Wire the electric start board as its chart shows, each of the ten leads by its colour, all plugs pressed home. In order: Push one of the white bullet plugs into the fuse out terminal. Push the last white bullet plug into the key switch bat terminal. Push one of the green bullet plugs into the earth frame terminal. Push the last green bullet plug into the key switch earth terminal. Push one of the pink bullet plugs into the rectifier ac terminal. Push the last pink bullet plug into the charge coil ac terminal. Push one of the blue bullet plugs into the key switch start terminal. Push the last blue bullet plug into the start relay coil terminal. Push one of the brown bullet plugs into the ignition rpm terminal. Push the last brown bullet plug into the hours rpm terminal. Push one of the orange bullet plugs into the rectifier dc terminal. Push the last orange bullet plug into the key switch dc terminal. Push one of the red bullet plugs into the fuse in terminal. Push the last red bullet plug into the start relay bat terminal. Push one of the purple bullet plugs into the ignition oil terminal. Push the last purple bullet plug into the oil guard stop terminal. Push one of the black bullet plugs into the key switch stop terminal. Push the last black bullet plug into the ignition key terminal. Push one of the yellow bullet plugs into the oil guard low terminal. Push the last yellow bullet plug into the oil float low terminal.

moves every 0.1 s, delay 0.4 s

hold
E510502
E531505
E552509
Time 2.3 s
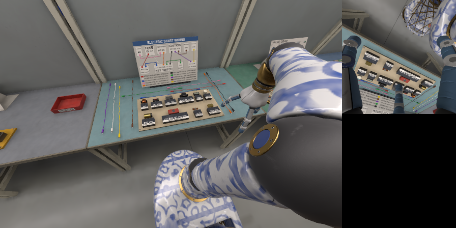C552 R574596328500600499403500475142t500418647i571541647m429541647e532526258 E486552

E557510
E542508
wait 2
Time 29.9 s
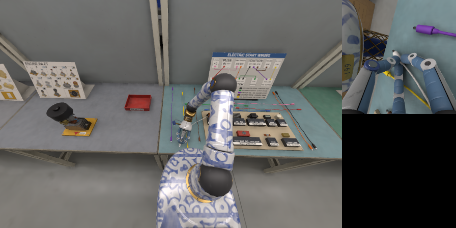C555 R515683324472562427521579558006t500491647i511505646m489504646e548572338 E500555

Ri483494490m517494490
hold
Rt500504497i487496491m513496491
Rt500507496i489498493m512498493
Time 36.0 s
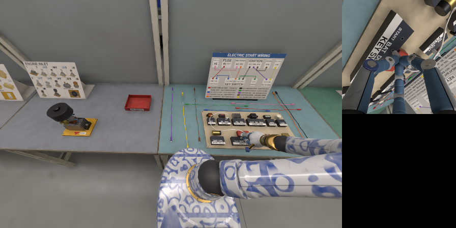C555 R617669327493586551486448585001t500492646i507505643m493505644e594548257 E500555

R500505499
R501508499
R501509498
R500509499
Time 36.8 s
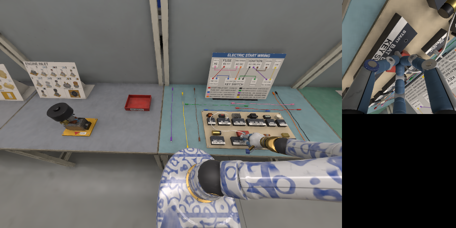C555 R617671326492585551486448584003t500492646i508507644m493507644e596550256 E500555

R500503501i490494494
R500500502
R500496502
R499494502i490496495
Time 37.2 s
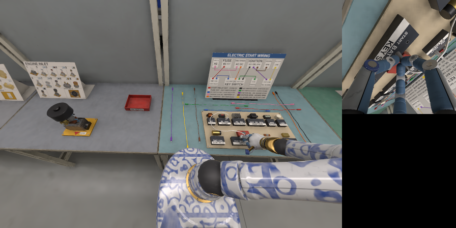C555 R617671325492585552486448584005t500492646i508509644m493509644e596550256 E500555

R499494501
hold
Ri491497495
Rm508498495
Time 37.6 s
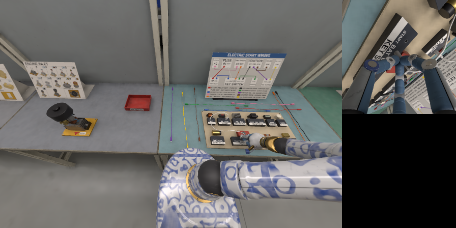C555 R616669326493586551487449585001t500492646i507505643m493505643e595548257 E500555

Ri507504501m494503500
Ri509505500m492505499
hold
R500500500i505502502m496502502
Ri500499503m501499503
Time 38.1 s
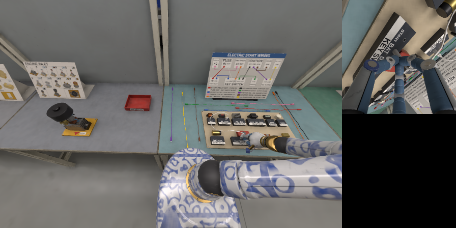C555 R616669326492586551487449585003t500492646i508506643m492506643e594548257 E500555

Ri497497502m503497502
Ri497498501m502498502
Ri498498501
hold
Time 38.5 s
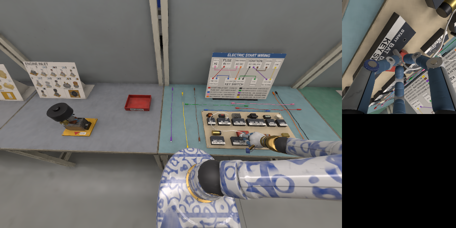C555 R616669326492586551487449585011t500492646i515509645m487508645e594548257 E500555

hold
hold
R500497499
R500492497
R499484495
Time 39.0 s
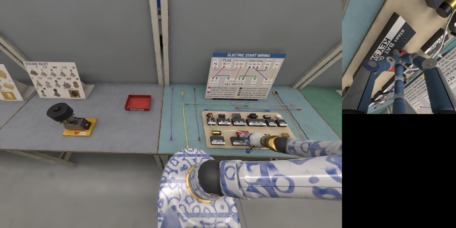C555 R616669326492586551487449585008t500492646i512507647m488507646e594548257 E500555

R496478496499500501500
R482477506498503503500
R467479518497507506500
R457484528495511510500
R454490532494515514500
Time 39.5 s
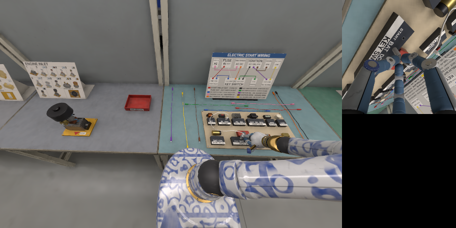C555 R616663324492586550487449585007t500492646i512507647m488507646e588543257 E500555

R453493534492518516500
R454493532491519516500
R455492532490520516500
R455492532490520516500
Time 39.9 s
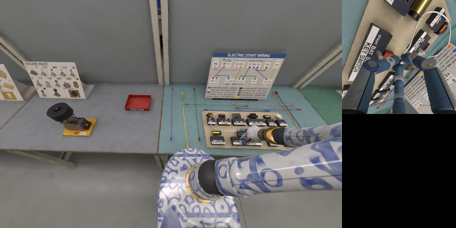C555 R602656333489588546503454589007t500492646i512507647m488507646e577535268 E500555

R454493533489520515500
R454493532489519514500
R457493531491516512500
R461494528493513509500
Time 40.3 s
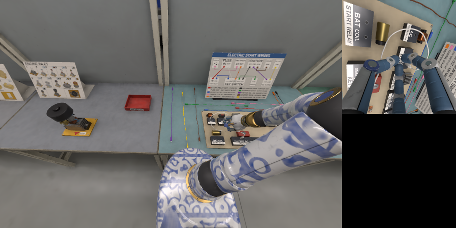C555 R579653348479591537542474587007t500492646i512507647m488507646e567532281 E500555

R471496520495509506500
R481497512498505504500
R492498506
hold
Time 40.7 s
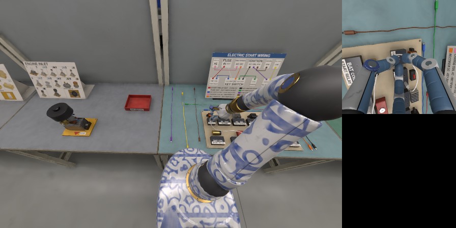C555 R562651359473592530563494578007t500492646i512507647m488507646e560533290 E500555

R500500500500500500500
hold
hold
hold
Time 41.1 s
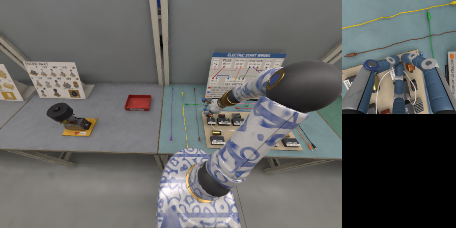C555 R555650364471591528568499574007t500492646i512507647m488507646e559533292 E500555

B502492500
B504479500
B507465500
B509456499
B510450500
B510452500
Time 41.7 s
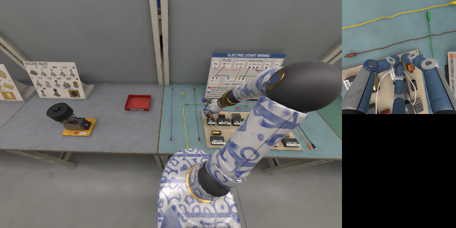C555 R556649364471591528568499574007t500492646i512507647m488507646e561533293 E500555

B509458500
B506468499
B503482500
hold
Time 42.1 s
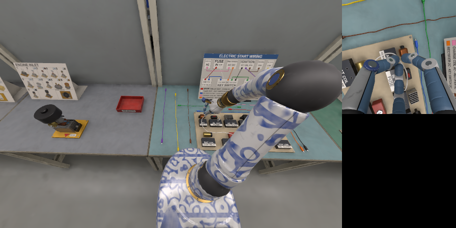C555 R555650363471591528568499573007t500492646i512507647m488507646e561533293 E500555

hold
hold
hold
hold
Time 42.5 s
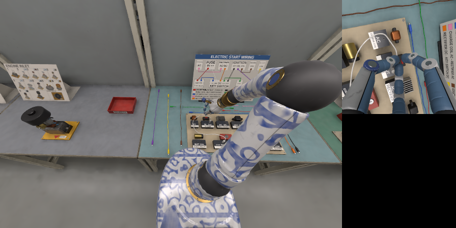C555 R555650363470591528568499574007t500492646i512507647m488507646e558533292 E500555

hold
hold
R499500501
R494500504500501500500
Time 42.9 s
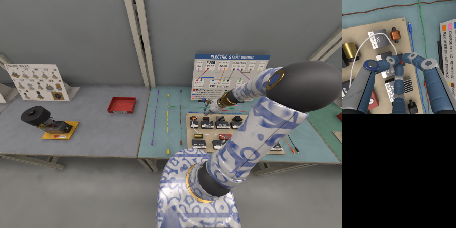C555 R555650363471591528568499573007t500492646i512507647m488507646e558533292 E500555

R487499509498503502500
R477499517494509506500
R469499524489517510500
R465499526484523513500
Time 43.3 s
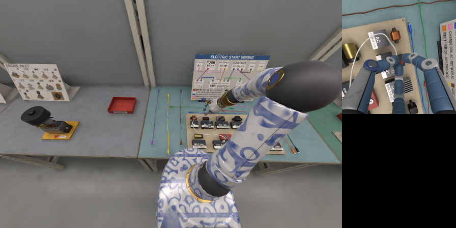C555 R554650364471591528568499573007t500492646i512507647m488507646e558533293 E500555

R465499526482526514500
R465499526480527514500
R466499526479527513500
R466499525480525511500
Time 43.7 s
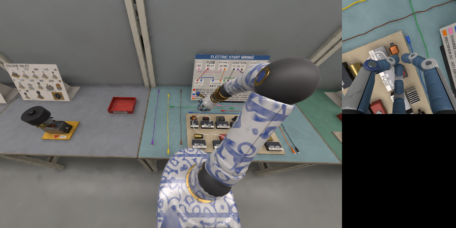C555 R540649374463591519584523550007t500492646i512507647m488507646e555536301 E500555

R468499523483521509500
R475499518488515506500
R484500513493509503500
R492500506
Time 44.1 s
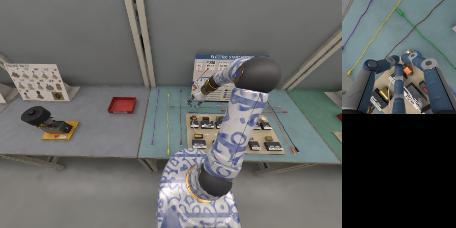C555 R525649385453588507588547506007t500492646i512507647m488507646e550543314 E500555

hold
R500499500
hold
hold
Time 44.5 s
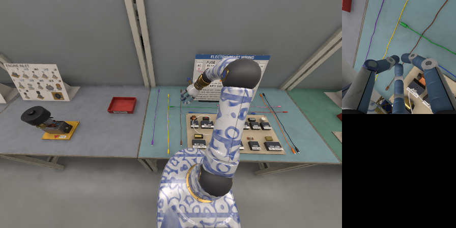C555 R519649389450587504586550491007t500492646i512507647m488507646e547547320 E500555

hold
R498505504500500501500
R495513509500500503500
R491524516501499509500
R488534522502498517500
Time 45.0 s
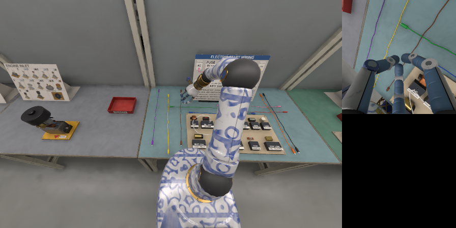C555 R519649389450587505586550491007t500492646i512507647m488507646e547547320 E500555

R487541525502498523500
R488543524503498524500
R491540517503499517500
R495533509502500509500
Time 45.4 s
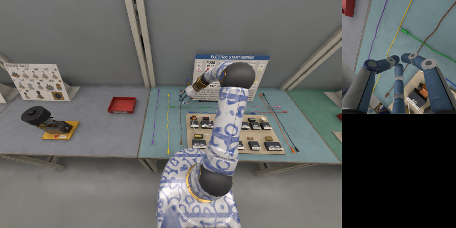C555 R515658396439579504579561493007t500492646i512507647m488507646e552558329 E500555

R497522503
R499512501
R500505500
hold
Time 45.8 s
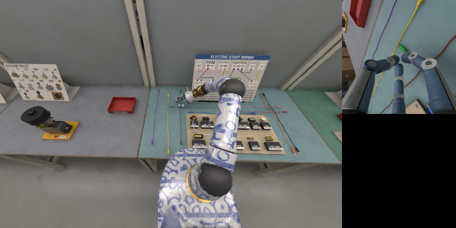C555 R510674403422562504562578496007t500492646i512507647m488507646e561582339 E500555

hold
hold
R499501499
R497502499
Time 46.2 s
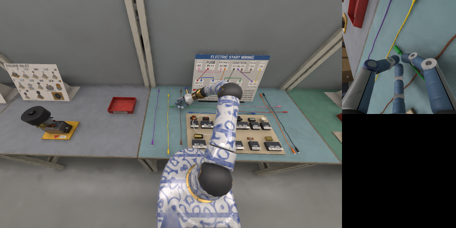C555 R510677403421561505561579497007t500492646i512507647m488507646e561584340 E500555

R493504499500499500500
R489506499500498500500
R486507499500498500500
R485508499500498500500
R487509499
R490510500
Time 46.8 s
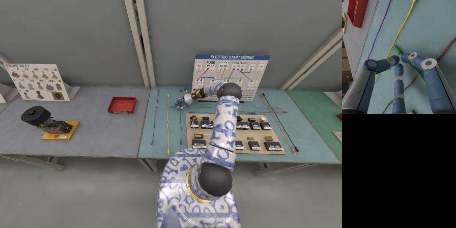C555 R508679403421561504561579497007t500492646i512507647m488507646e560585341 E500555

R494509500
R497507500
R498506499i500502500m500502501
R498506499i500505501m500505502
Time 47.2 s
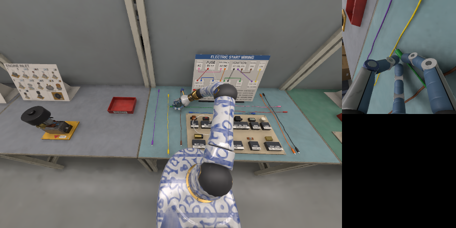C555 R502683402421561502561579498007t500492646i512507647m488507646e557589342 E500555

Ri500508502m499508503
Rt500501500i500511503m499511504
Ri500513503m498513504
Rt500502500i501515503m498516504
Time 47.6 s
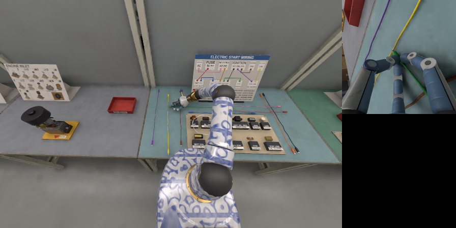C555 R501684403421561502561579499006t500492647i512504646m489504645e557590343 E500555

R499506500
R499505500
R499503499t500499500i500501500m498502500
Rt500498499i501501500m497502499
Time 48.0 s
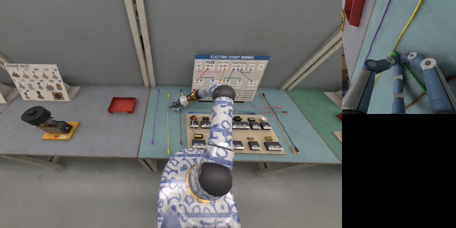C555 R501684403421561503561579499006t500492647i512506646m489505647e557589343 E500555

Rt500499500
Rm495504500
Ri501504501m495505502
Rt500501500i501506502m495506504
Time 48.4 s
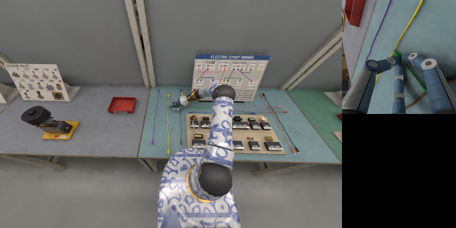C555 R501684402421561502561579499006t500492647i512506646m489505646e557589342 E500555

R500502500
Ri491496497m510495498
Ri484491490m516492490
Rt500500499i485492490
Ri488496492m511496492
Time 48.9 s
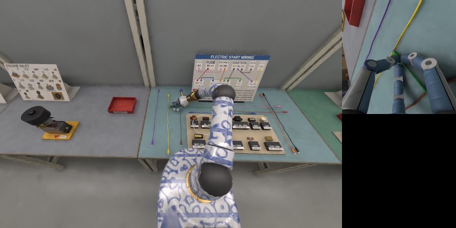C555 R501684402421561502561579499007t500492647i512506646m487506645e557589342 E500555

Rt500503498m512497493
Rt500505497
Rt500507497
hold
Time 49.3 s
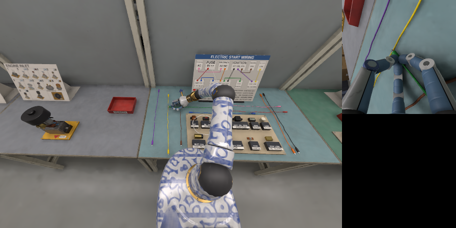C555 R501684402421561502561579498003t500490647i508502644m491502644e557589342 E500555

hold
hold
R500497500
R500492500
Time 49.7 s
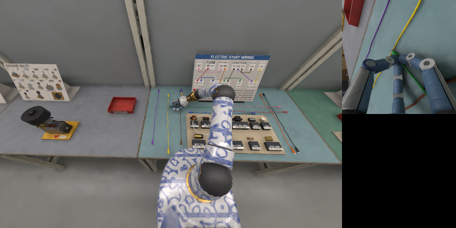C555 R501684402421561502561579498002t500491647i509503644m491503644e557589342 E500555

R500483500
R502473499
R505463496501499498500
R510453493503498497500
R515447489506497495500
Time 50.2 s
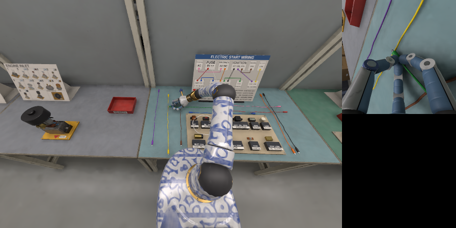C555 R501679402421561502561579498002t500492646i509503645m491503644e557586342 E500555

R519443487507496494500
R520442486508495492500
R521443485509494491500
R525445483510494490500
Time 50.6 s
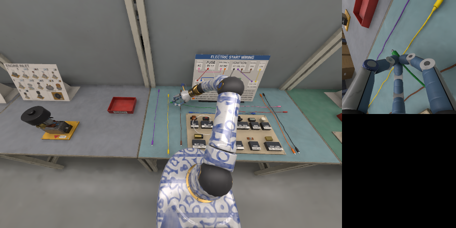C555 R505662400424565504565576504002t500492646i509503645m491503644e557569334 E500555

R530449480510494490500
R535458475510493489500
R542467471511492488500
R547478468511491487500
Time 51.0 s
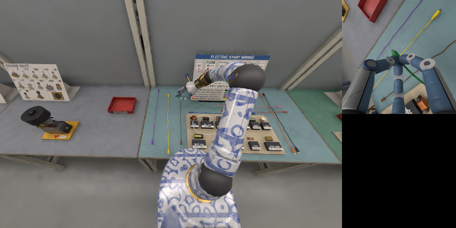C555 R516636392434574510574564520002t500492646i509503645m491503644e555549319 E500555

R550488467510491486500
R551496467510491486500
R552499467510490485500
R553499467510490485500
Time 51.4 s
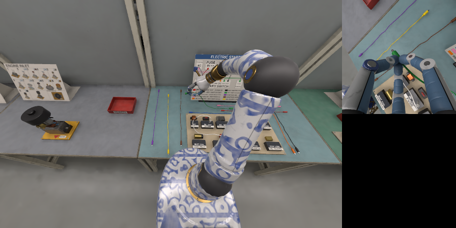C555 R532624382445582516580547536002t500492646i509503645m491503644e553535301 E500555

R551499467509490484500
R552500467508490484500
R553500467508490484500
R554500468508490483500
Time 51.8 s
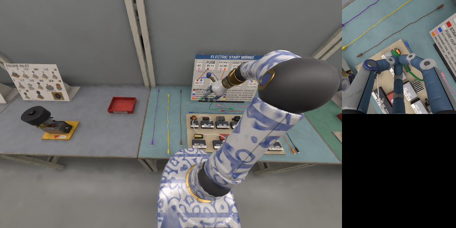C555 R554623368460588524582523553002t500492646i509503645m491503644e552529287 E500555

R554500467507490483500
R553500466506490483500
R553500466505490483500
R553502464505491483500
